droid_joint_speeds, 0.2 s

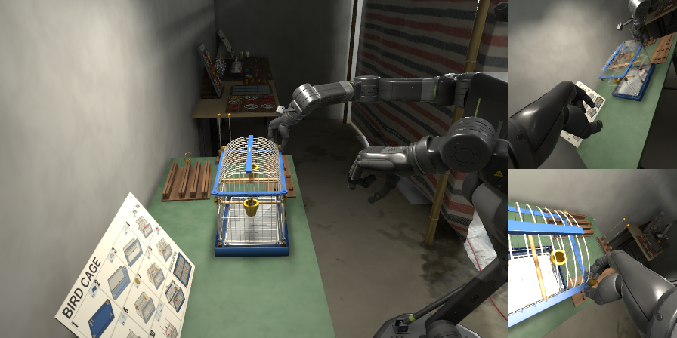R joints 83 33 -80 75 45 -93 87, 620 -274 240, 1 0 -100, 66 -75 1, 16, tips 15 32 124, 23 61 125, 7 64 125, -10 43 56, -22 42 50. L joints 61 71 -38 107 96 -59 -9, 486 290 377, 26 -22 -94, -72 60 -34, 17, tips 15 -24 125, 15 -69 125, 7 -43 74, -10 -40 66, -21 -39 59. Torso joints 381. Base. Camera 701 940 752, 1 -90 -44, -100 0 -2

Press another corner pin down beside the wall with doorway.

[0.07, 0.00, 0.04, 0.01, 0.03, -0.07, -0.05, 0.84, 0.000, 0.000, 0.000, 0.000, 0.000, 0.000, 0.000, -0.009, 0.000, 0.000, 0.000, 0.000, 0.000, 0.000, 0.000, 0.00, 0.00, 0.00, 0.00, 0.00, 0.00, 0.00, 0.82, 0.000, 0.000, 0.000, 0.000, 0.000, 0.000, 0.000, 0.000, 0.000, 0.000, 0.000, 0.000, 0.000, 0.000, 0.000, 0.000, 0.000, 0.000, 0.00]
